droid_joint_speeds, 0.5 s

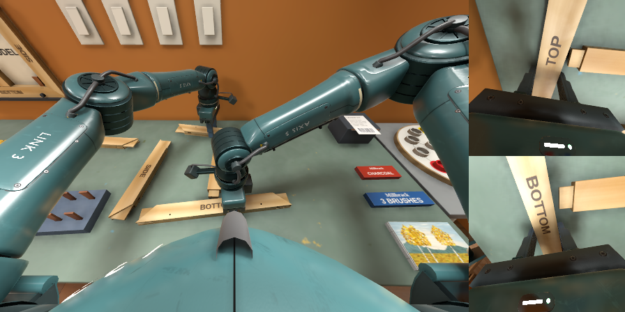R joints 107 10 -112 118 -84 66 7, 301 6 819, 0 0 -100, 99 11 0, 42. L joints 94 3 -114 38 -68 78 -68, 622 89 819, 0 0 -100, -99 16 -1, 42. Torso joints 291. Base. Head 0 47. Camera 108 0 1218, 68 0 -73, 0 -100 0

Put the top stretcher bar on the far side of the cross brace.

[-0.01, 0.00, 0.00, -0.04, 0.01, 0.01, -0.06, 0.71, 0.03, 0.05, -0.01, 0.12, -0.01, -0.03, 0.06, 0.71, -0.001, 0.000, 0.000, 0.000, 0.00, 0.00]
